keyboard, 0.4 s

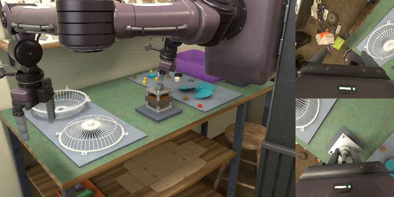R 42 460 1173, -26 96 3, 10 0 99, 37. L -303 393 713, 0 100 0, 28 0 96, 110. Base. Camera 589, 0 41 91, 100 1 0

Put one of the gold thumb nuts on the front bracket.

R> d1 r4 z15
